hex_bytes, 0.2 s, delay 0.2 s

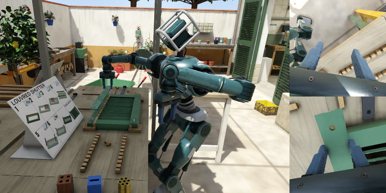R -269 472 1500, 0 100 -3, 100 0 -3, 44. L 104 383 794, 0 100 0, -80 0 -61, 58. Base. Camera 569, 1 34 94, 100 -3 0

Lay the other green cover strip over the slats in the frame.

74D77881A800800800B0B80080080080080080078E800800800
